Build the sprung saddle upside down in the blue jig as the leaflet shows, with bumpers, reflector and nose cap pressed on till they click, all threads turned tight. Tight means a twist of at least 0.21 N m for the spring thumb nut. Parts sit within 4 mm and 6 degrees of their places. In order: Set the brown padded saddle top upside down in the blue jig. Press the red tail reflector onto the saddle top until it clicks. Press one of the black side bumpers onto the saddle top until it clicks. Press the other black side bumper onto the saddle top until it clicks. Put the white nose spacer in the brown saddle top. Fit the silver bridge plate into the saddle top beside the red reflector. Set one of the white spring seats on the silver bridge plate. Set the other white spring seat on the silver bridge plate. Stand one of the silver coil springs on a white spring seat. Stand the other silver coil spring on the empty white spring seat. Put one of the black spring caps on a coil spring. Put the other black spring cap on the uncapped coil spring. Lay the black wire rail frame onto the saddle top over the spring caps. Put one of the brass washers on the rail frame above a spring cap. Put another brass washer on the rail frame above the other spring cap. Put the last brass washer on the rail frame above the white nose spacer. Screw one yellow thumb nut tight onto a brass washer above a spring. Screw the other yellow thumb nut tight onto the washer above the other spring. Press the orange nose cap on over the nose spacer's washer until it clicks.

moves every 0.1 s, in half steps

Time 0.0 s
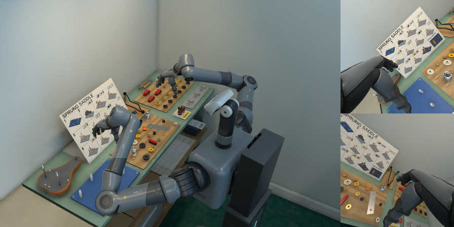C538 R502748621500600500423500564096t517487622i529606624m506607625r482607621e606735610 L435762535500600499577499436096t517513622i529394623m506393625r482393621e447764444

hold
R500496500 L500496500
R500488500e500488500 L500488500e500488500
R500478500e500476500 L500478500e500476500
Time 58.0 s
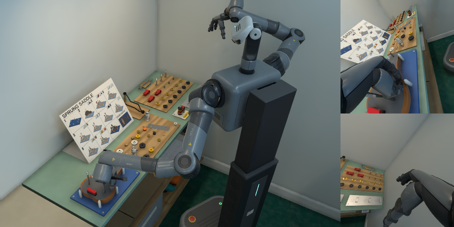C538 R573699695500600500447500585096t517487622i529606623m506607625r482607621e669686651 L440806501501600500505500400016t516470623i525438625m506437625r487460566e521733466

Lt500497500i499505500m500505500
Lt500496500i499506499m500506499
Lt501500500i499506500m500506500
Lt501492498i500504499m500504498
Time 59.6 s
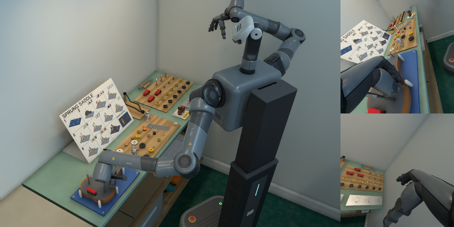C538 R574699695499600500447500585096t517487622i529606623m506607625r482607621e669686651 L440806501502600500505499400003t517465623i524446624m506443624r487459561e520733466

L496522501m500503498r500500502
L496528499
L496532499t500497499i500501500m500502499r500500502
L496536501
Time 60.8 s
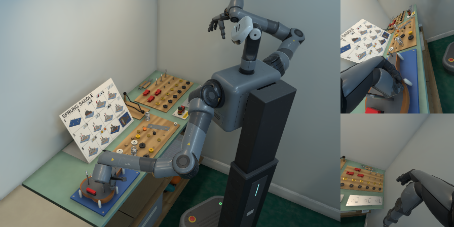C538 R573699695500600500447500585096t517487622i529606623m506607625r482607621e669686651 L440807501502600499505499400008t518468623i524445623m506441624r487459563e519733466

L498492502
Lt501485496m500508497r500500499
Lt501484495i500506498
hold
Lt501482494m500509496r500499499
hold
Lt501480493i499507497m500510495r500500499
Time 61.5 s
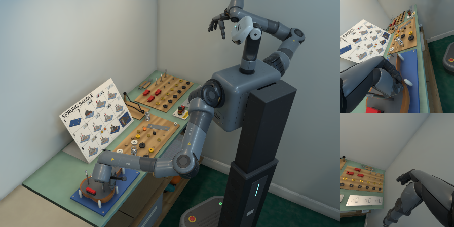C538 R573699695500600500447500585096t517487622i529606623m506607625r482607621e669686651 L440806501502600499505499400007t518468623i524445624m506442624r487459561e520733466

hold
L498500502t502478492i499508496m500511494r500500499
L498502502t501483495i499506498m500509496
Lt500494499i500502500m500503499
Lt500501500i500499500m500499500r500500501
Lt500501500i500499500m500498500
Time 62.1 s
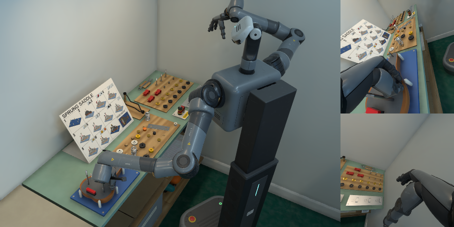C538 R573699695500600500447500585096t517487622i529606623m506607625r482607621e669686651 L440807501502600499505499400009t518469624i524445624m506441625r487458560e519733466

Lt500501500i500498500m500498500
Lt500501499i500497500m500497500
Lt500502499i500496500m500496500
Lt500502499m500497500
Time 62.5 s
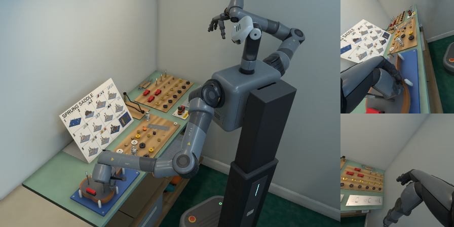C538 R573699695500600500447500585096t517487622i529606623m506607625r482607621e669686651 L439807501502600500505500400015t518472623i525442624m506438625r487459561e519733466

hold
hold
Li500498500m500499500r500500501
Lt499498500i500496500r500501503
Lr500501504
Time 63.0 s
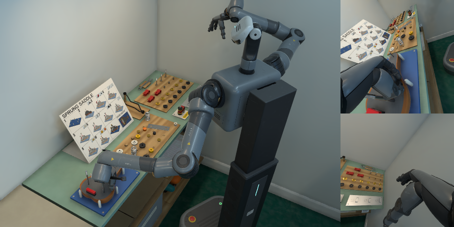C538 R573699695500600500447500585096t517487622i529606623m506607625r482607621e669686651 L439807501502600500505500400019t517473623i525438624m506435625r487459563e519733466

Li500497501r500501504
hold
L500498500t500503501i500495501m500496500
L500482500t500505501i501495500m500495500
